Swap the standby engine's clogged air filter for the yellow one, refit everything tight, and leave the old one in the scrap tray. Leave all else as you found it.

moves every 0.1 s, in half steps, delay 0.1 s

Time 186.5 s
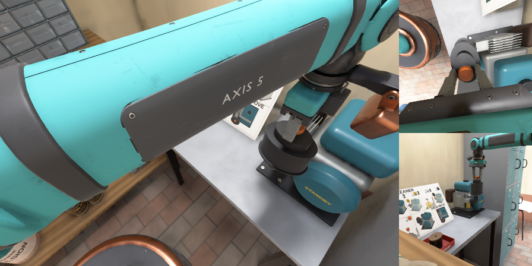C554 R543586312500600500554501584041

R496498499502350500500
R496498499502350500500
R498498498502350500500
R498496498500350500500
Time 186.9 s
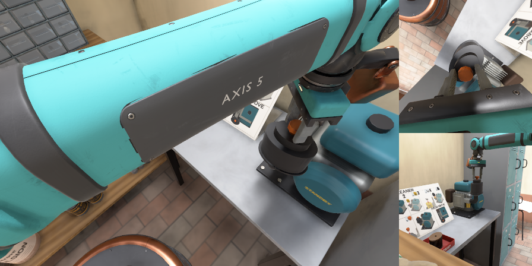C554 R543586311500600500476500597041

R498496498500350500500
R498496500500350500500
R498498500500350500500
R498498500500350500500
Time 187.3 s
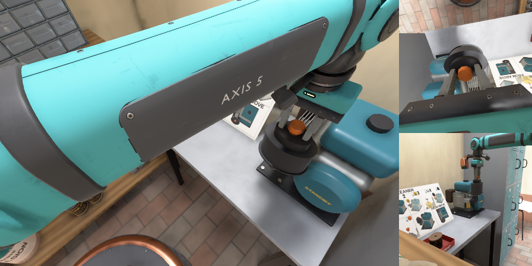C554 R543586311500600500414500550041

R498498498500350500500
R498498498500350502500
R498496498500350502500
R498496500500350502500
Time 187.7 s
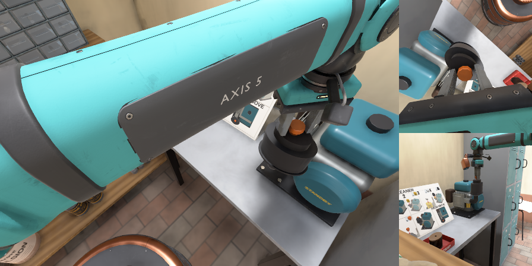C554 R543586311500600500404500472041

R498496500500350500500
R498498498500350500500
R498498498500350500500
R498498498500350500500
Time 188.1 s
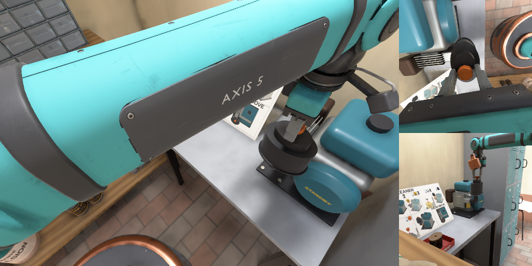C554 R543586311500600500454500411041

R498498500500350500500
R498498500500376500500
R496498499500420500500
hold
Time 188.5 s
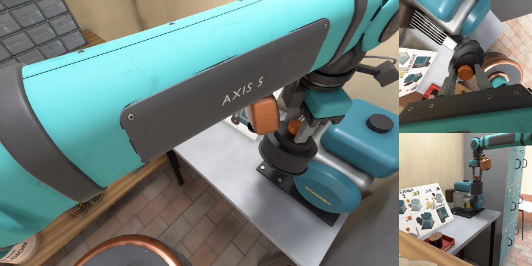C554 R543586311500600500521500402041

R496496499500488500477
hold
hold
hold
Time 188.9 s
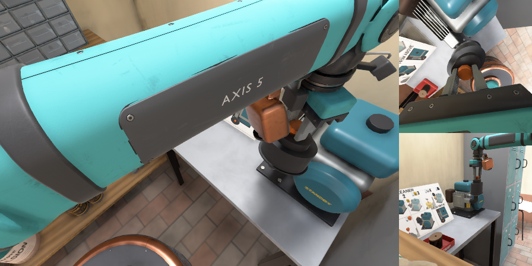C554 R543586311500600500527500404030

hold
R498496500500528500500
R498496500500572500500
R498498500500612500500
R498498500500636500500
R498498498500646500500
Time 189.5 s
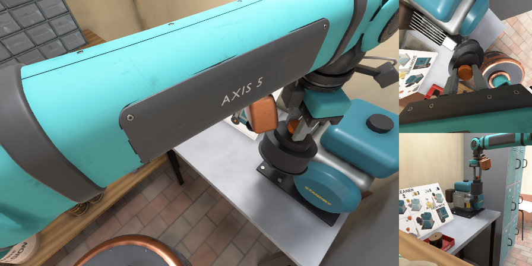C554 R543586311500600500490500401030

R498498498500648500500
R498498498500650500500
R498498498500650500500
R497498496500650500500
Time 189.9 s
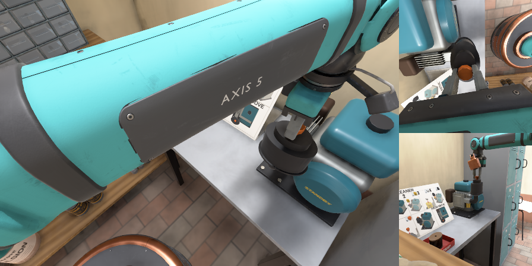C554 R543586312500600500422500438030

R497498496500650500500
R497498496500650500500
R495498497500650500500
R495498497500650500500
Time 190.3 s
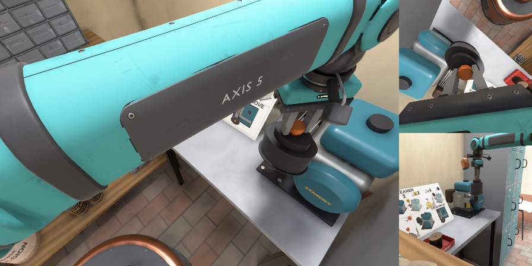C554 R543586312500600500401500513030

R495498497500652500500
R495498497500652502500
R493498497500650502500
R493498497500650500500
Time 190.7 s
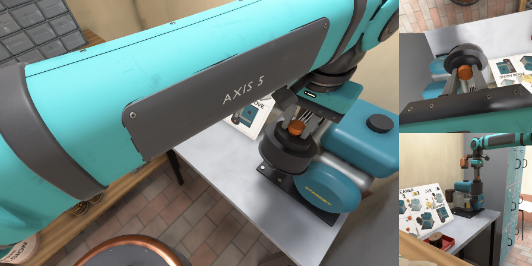C554 R543586312500600500441500581030

R493498497500650500500
R493498497500650500500
R494498499500650500500
R494498499500650500500
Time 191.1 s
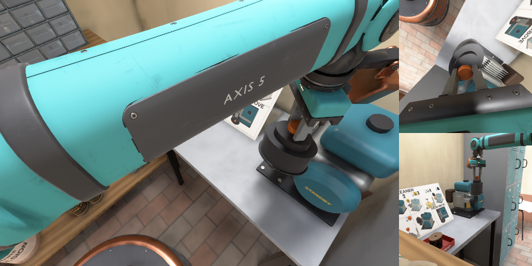C554 R544586311500600500518500598030

R494498499500650500500
R494498499500650500500
R494498501500650500500
R494498501500650500500
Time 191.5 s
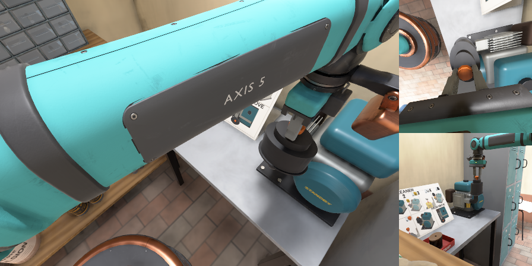C554 R543586311500600499583500555030

R494498501500650500500
R494498501500650500500
R494498501500650500500
R496498503500624500500
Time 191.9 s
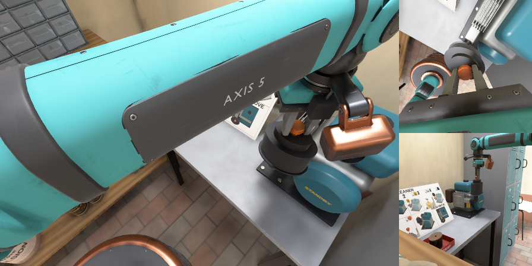C554 R543586311500600500598500478030

R496498503500580500500
hold
hold
hold
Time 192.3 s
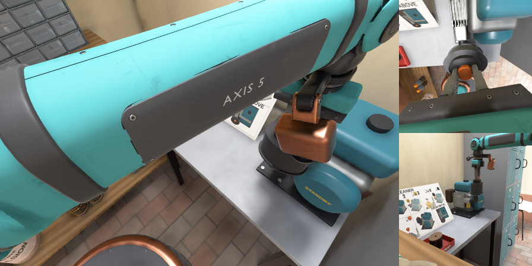C554 R543586311499600500579500438030

hold
R498498500500500500500
hold
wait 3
R498498500500498500515
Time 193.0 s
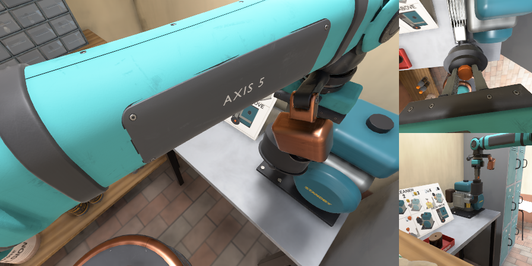C554 R543586311499600500578500437030

R498498500500498500511
hold
hold
R496496499500480498500
